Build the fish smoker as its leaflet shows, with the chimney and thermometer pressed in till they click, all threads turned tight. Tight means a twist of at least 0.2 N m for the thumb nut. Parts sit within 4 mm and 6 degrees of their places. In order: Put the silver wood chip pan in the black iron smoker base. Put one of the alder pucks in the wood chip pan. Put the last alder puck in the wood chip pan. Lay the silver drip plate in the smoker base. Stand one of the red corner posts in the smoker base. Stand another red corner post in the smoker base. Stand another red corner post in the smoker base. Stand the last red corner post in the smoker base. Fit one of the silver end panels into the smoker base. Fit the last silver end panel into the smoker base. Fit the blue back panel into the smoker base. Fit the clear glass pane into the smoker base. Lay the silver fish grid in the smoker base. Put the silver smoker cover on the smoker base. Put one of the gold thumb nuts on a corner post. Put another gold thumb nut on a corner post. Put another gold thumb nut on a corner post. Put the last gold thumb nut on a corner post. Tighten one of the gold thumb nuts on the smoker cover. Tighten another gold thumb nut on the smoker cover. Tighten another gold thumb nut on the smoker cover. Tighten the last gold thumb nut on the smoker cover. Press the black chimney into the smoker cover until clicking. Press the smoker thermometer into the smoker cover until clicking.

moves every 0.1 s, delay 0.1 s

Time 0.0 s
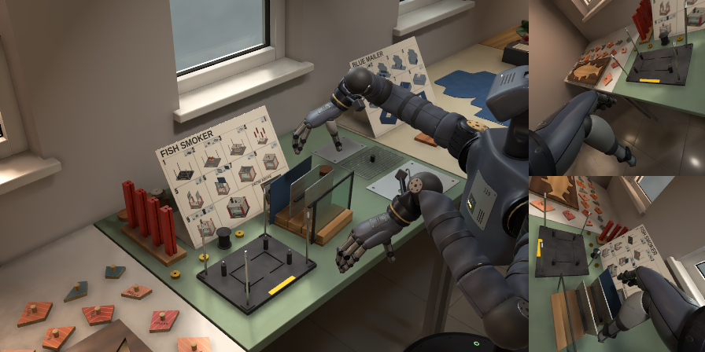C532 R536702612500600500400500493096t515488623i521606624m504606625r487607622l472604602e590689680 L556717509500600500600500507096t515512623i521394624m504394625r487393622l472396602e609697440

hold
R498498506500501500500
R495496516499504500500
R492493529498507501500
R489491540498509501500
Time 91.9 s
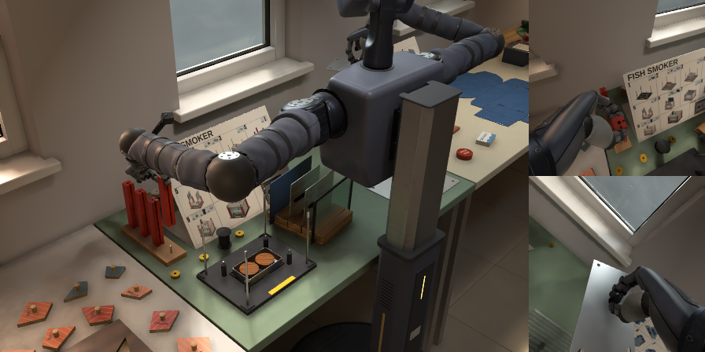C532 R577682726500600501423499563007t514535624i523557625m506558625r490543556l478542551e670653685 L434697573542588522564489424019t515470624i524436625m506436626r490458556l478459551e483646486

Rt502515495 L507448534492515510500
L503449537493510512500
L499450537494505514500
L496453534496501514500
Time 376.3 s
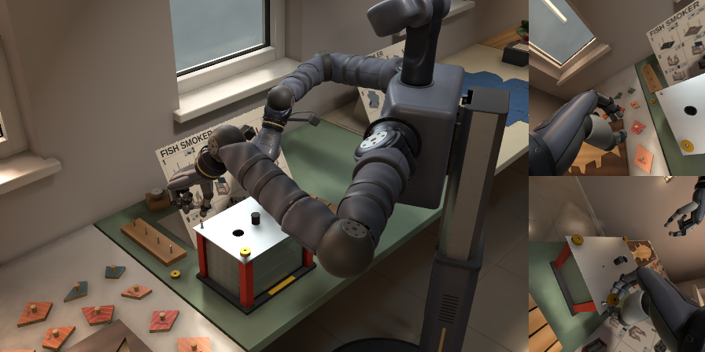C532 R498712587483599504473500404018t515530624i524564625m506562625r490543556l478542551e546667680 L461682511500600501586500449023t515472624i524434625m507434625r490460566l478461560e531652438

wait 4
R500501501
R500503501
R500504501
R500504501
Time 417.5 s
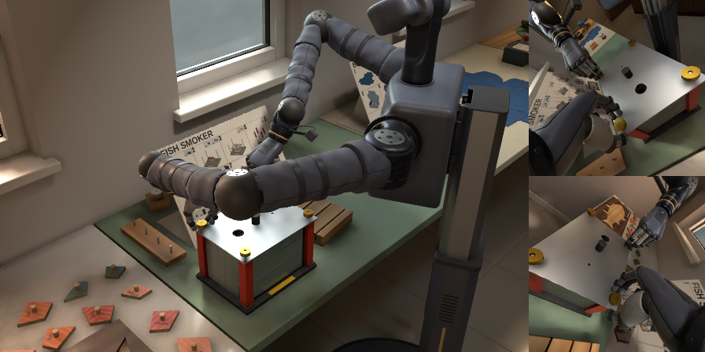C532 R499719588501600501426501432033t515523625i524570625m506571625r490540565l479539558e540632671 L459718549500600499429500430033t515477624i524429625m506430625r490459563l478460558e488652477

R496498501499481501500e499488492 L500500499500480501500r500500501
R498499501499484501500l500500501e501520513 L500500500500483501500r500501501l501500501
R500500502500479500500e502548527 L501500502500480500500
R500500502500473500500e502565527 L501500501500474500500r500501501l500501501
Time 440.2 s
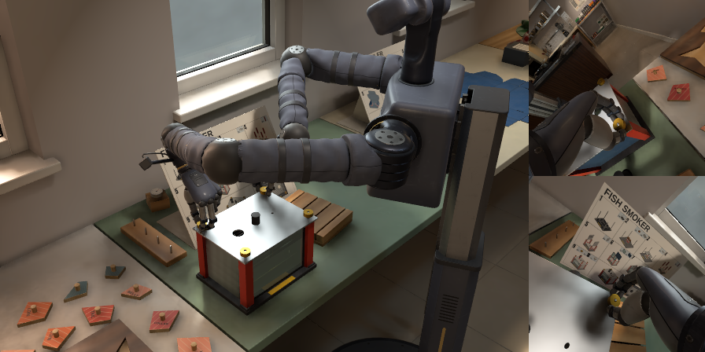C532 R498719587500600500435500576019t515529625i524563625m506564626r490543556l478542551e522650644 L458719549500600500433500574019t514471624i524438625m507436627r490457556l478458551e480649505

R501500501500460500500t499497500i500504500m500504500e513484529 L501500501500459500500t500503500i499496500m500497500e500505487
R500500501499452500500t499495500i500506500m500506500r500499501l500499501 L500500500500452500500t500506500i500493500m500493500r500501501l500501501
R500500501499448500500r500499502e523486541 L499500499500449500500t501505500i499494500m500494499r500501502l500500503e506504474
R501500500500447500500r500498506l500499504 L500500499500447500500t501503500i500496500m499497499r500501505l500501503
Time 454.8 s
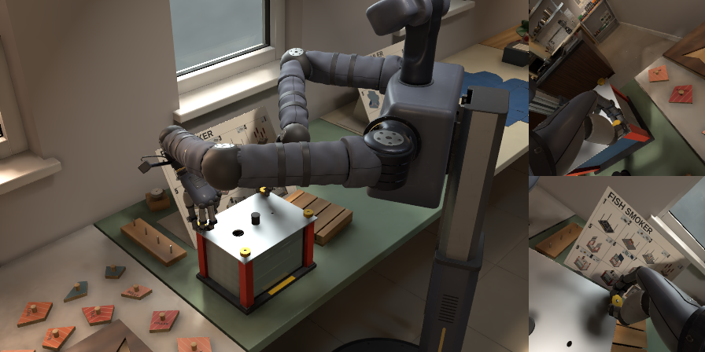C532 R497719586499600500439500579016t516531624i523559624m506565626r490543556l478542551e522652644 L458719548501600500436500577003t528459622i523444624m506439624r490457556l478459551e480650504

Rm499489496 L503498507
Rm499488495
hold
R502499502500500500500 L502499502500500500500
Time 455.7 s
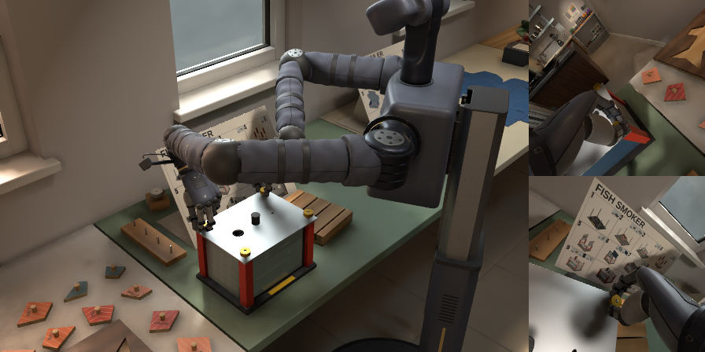C532 R497719586499600500447499585016t515531624i524559625m507565626r490543556l478542551e522652642 L458720547502600499443502582002t527459621i523445624m506441624r490457556l478459551e480649505

Lt490495499i500503499m500506498
hold
Rt503512497i499499500 Lt492495499
R502500502499495499500t501506499m499495498 L503498505501496502500t491498499i500499500m500503498r500500501l500500501
R503501503499488499500t500499500i500501500m500501500 L504498509501489503500t492507501i501492501m500496500r500503503
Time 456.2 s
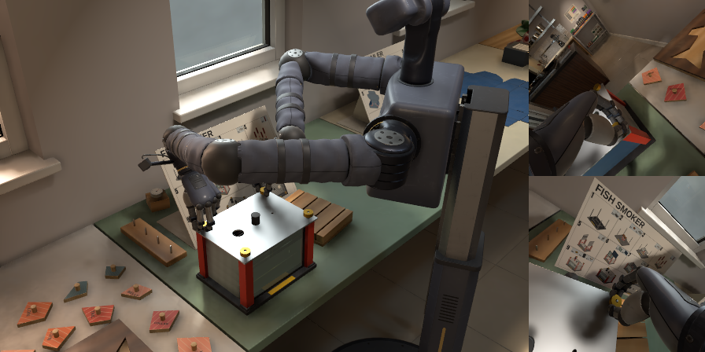C532 R497719586499600501447499585017t515531624i524559625m507565626r490543556l478542551e521652641 L458720547502600499443503582001t526460622i523447623m506442624r490457556l478459551e480649505

R504501503500480500500t500498500i501502500m500502500 L504498509501480503500t491515503i501485502m501490501r500503506l501502505
R503500503500472500500t500497500i501503500m500503500 L504498508501472502500t490517503i501485502m501490501r500501506l501502508
R502500502499462500500t500496500i500504500m500504500e511485527 L502499504500462501500t489514502i500490501m500492501r500500504e501506491
R502500501499454500500t500494500i500508500m500504500r500499502l500499501 L500500500500454501500t492507500m500497500r500500502e502505483
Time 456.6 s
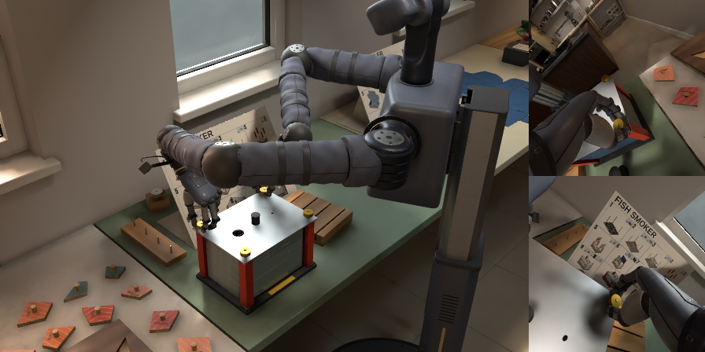C532 R498719587500600500425500566021t515528624i524562625m507567626r490543556l478542551e523650647 L459719549500600500423500564025t520473625i524433625m506432625r490460561l479460556e480651504

R501500500500449500500t500494500i499508500r500498506l501498505 L499500498500449501500t497501500r500500502
R500499499500446500500t500497500r500498504l500499504e526487543 L499500498501446500500t500498500r500500502e507503466
R500499500500445500500i500502500r500497504l501498504 L499500499501445500500r500500502
R501499501499446500500t500501500m499500499r500498504l501498503e526485531 L500500499500446501500r500500502e515500458
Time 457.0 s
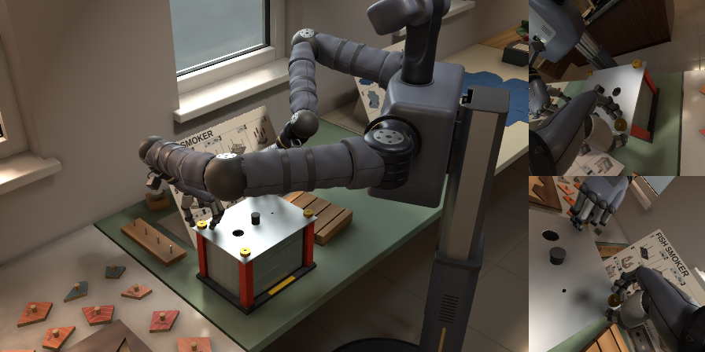C532 R498719587500600500400500499034t515522624i524570625m507571626r490541560l478540555e532643663 L459719549500600500400500496034t514478625i524429626m506429625r490460564l479461559e482653494

R501500501499451500500l501499503 L500500499500452501500
R500500500499459500500 L500500499501459500500
R500500499499463499500r500500502l500500501e503461487 L500500499501463500500e516496469
R499499500499470500500l500500501 L499500499501470500500
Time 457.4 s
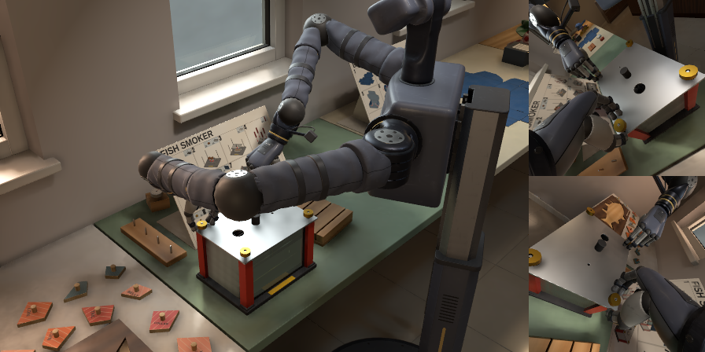C532 R499719587501600501425501434033t515523624i524571625m506571625r490539564l479539558e540635672 L459719549500600499427500431033t514477625i524429626m506430625r490460566l479461559e488653478

R498499500499478501500r500501501l500500501e499487492 L500499499501477501500
R498499500499482501500r500501501e501519511 L501500500500480501500
R499500501500478500500e502548524 L500500501500478500500
R500500502500472500500e502563523 L500500501500473500500
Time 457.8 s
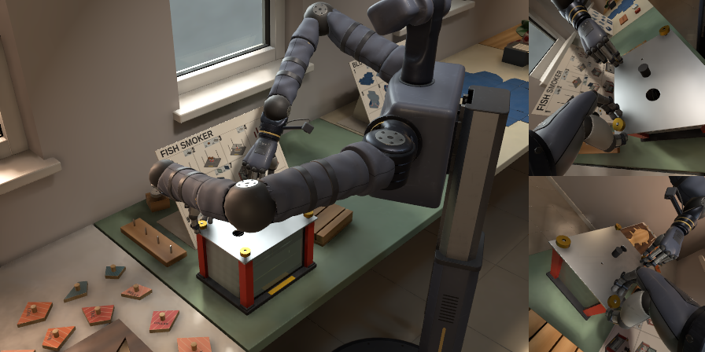C532 R498719587500600500455500411033t515523624i524571625m506571625r490540566l479539559e540629669 L459719548500600500459500409033t514477625i524429626m506430625r490460566l479461559e493651469

R500500501499469500500e501563514 L500500500500470500500
R500500500500468500500 L500499499500469500500
R500500500500468500500 L501500499500468500500e511488488
R500500499500467500500 L501500499500468501500
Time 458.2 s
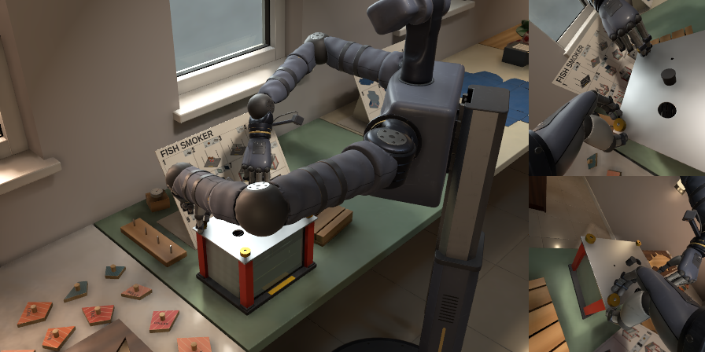C532 R498719588500600500497500400033t515523624i524571625m506571625r490540566l479539559e539653675 L459719549501600499501499400033t514477625i524429626m506430625r490460566l479461559e498649462

R500500500500468500500 L501500500500468500500t501500499
R500500500500469500500 L501500501500469500500e505497495
R499500500500469500500 L501500501500470500500e503510496
R499501499501467500500 L500500500500467500500e501519496
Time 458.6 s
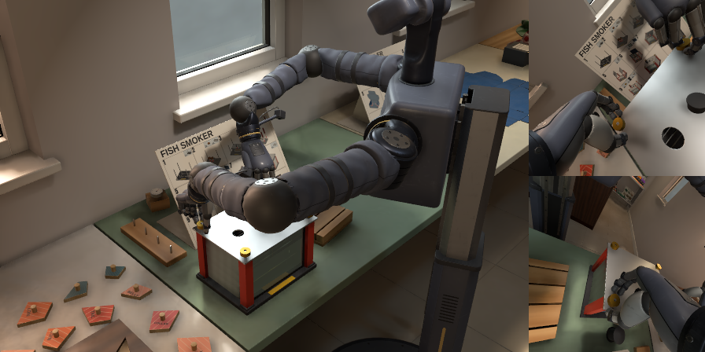C532 R498719587501600500544500410033t515523624i524571625m506571625r490540566l479539559e534659667 L459719549500600500547499412032t515477624i524429625m506430625r490460566l479461559e501645459

R500500499501464500500 L499500499500463500500e497523501
R500500499501463500500 L498500500500461501500
R500500500500463500500e485498468 L499500501500462501500
R500500501500467500500e487490471 L500499501500466500500
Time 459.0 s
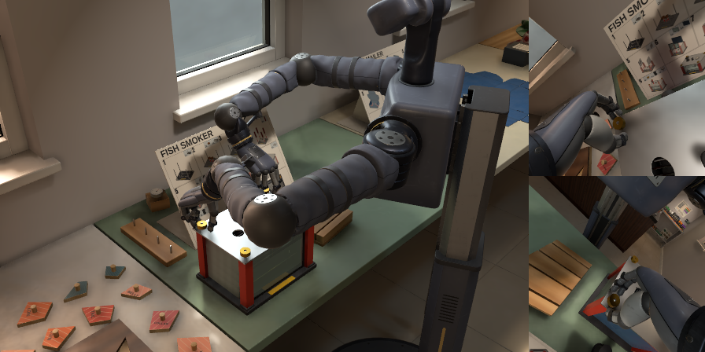C532 R498719587501600500583500445033t515523624i524571625m506571625r490540566l479539559e527661655 L459719549501600500585500447033t515477624i524429626m506430625r490460566l479461559e500653459

R500500501501474501500 L500500501500473500500
R500500500501483501500 L500500501499483500500
R500500499500492500500 L500499500499492500500
R500500500
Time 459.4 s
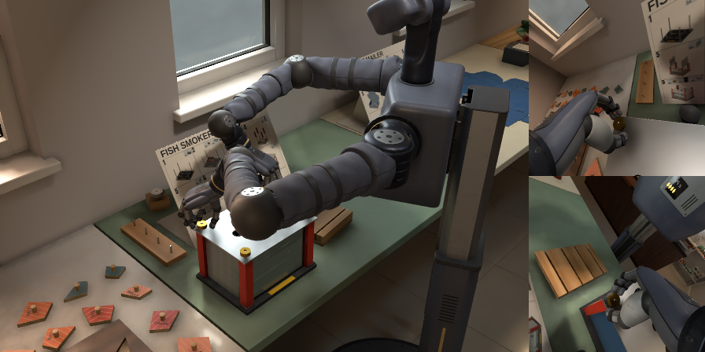C532 R498719587500600500598500481033t515523624i524571625m506571625r490540566l479539559e523658646 L459719549500600501599500485033t515477624i524429626m506430625r490460566l479461559e495653466

hold
hold
hold
R500500500500501500500t500503500i500498500m500498500 L500501501500501500500t500498501i500504500m500504500
Rt500505500i500496500m500496500 L500501501500502500500t500496501i500506500m500505500
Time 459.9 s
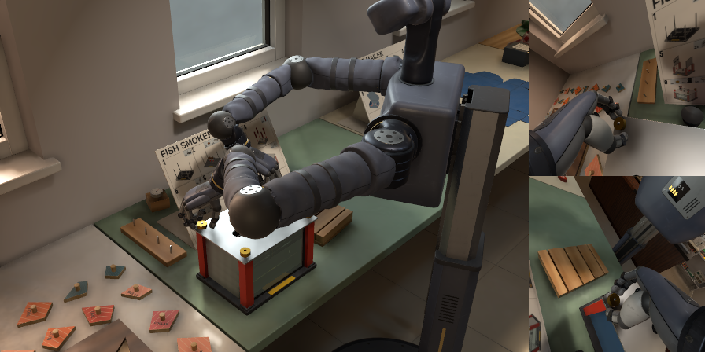C532 R498719587500600500599500483033t515523624i524571625m506571625r490540566l479539559e523658645 L459719549500600500599500487033t515477624i524429626m506430625r490460566l479461559e494653466

R500500501500502500500 Lt500496500m500505500
R500500501500503500500t500504500i500496500m500496500 L501500500500502500500t500494500i500506500m500505500
R500500500500507500500t499504500i500496500m500496500 L500500500500507500500t500494500i500506500m500505500
R501500500500514500500i500496500m500496500 L500500500500514500500t500495500i500506500m500500499
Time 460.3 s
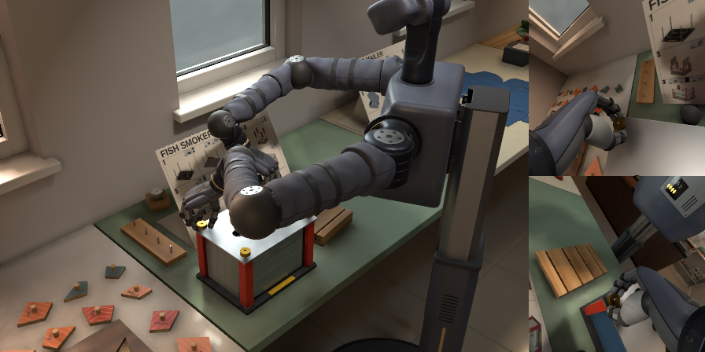C532 R498719587500600500598500479023t516529624i524566625m506566625r490540566l479539559e523659646 L459719549500600500599500483022t515472625i524436626m506435626r490460566l479461559e495653466

R501500500500523500500t500504500i499501500m500496500e506499517 L501501500500523500500t500498499i500502499m500502499
R501500500500530500500t500501500i499499500m501500500 L501501500500531500500t500493497i499504498m500504498r500500499l500500499
R500500501500534500500t502506498i499497499m500499499r500500499 L501501499500535500500t499489496i498507497m500508498r500500497l500500497
R501500501500537500500t503512496i499494498m500496498r500500497l500500498e516499532 L501501499500537499500t499486496i498509497m500508497
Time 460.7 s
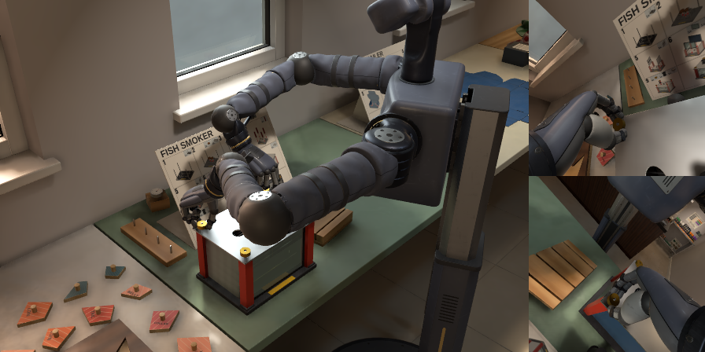C532 R498719587500600501583500445020t513529625i524565625m506564625r490540566l479539559e526659653 L459719549500600499585499448019t517470624i524436626m506436625r490460566l479461559e499653461

R501500501500537500500t504515495i499493498m499494497l501500497 L501500500500537499500m500507498r500500497
R501499501499535500500t504514496m500494498r500500497 L502500501501535500500i499512497r500500497l501499498e503495498
R501499500499533501500t504511497r500500497l501501497 L502500500501533500500t495487496m500505498l501499498
R500499499500533501500t505512497e516488523 L501500498500533499500t494487496i499512497m500503499r500500497l501499498
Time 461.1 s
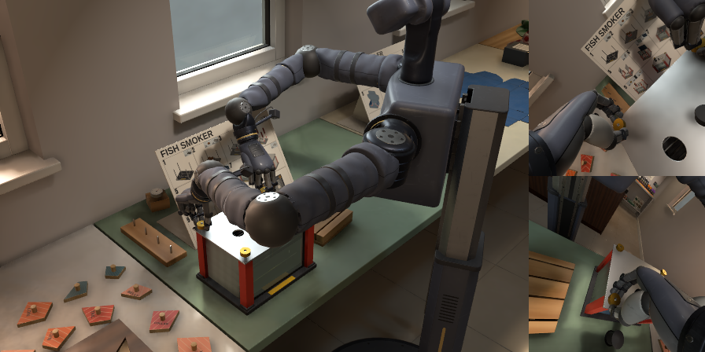C532 R498719588501600500543500410017t512532623i524564625m506564625r491540563l479539556e532658665 L459719549500600499547500412020t520470624i523433627m506439625r490460562l479460556e502651457

R501499500500534500500t507512497i499493498r499500497l500500498 L501501499500535499500t492487496r500500497l500500498e493511507
R502499500500534500500i499493498r499500497l500500498e514479517 L502501499500537500500t489487496l500500498e491519509
R502499500500533500500t509512497l500500498e510469509 L503500499500535499500t486488496m500501500r500499497l500500498
R503499500500530500500r500501497l500501498 L503500498500532499500
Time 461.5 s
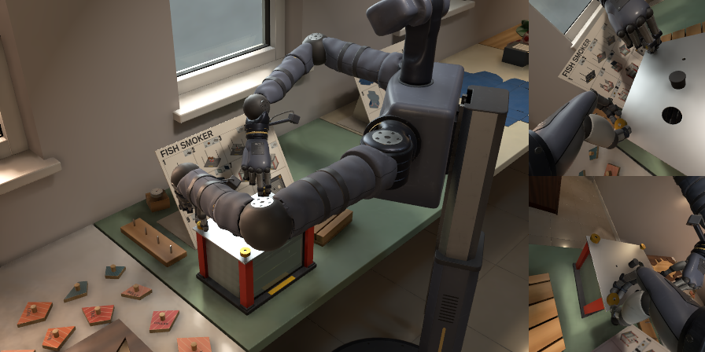C532 R497719588501600500494500400015t510533623i525564625m506562624r490540559l479539553e539652674 L458719549499600500500500400021t527469624i520427628m506440624r491460559l479460553e500655460

R503499500500528500500t512512497i498492498 L504500498499531499500t489487496m500503498l500499498
R504500499500526500500 L507500499499530498500t496485496i503521495r499499499
R507499499501525500500t512510497m499500500r500501499l500501499e499472490 L510501497498529498500t503488497
R508499497501523500500e501493500 L512500495498527498500m500501500r499499499l500499500
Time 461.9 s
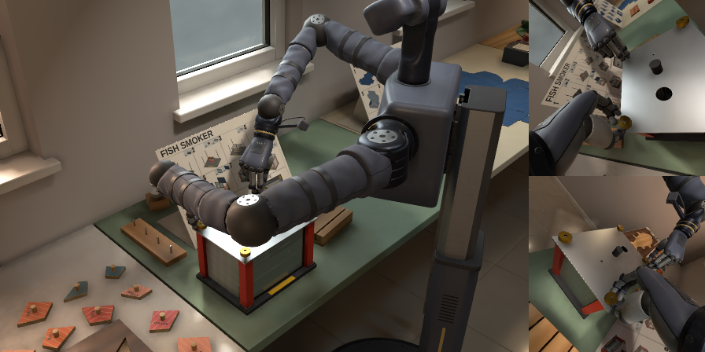C532 R496719588501600499454500411011t511535623i525565625m506559623r490541557l479540552e541637673 L456719551498600502461501408015t514465623i520427627m506443622r490458557l479459551e494658467

R507499496501514500500t506510498m500498500r500502499l500501499e501505504 L513500493498518498500r500498499
R506499497501505501500
L511500489i503514496
Li503513497m500501500
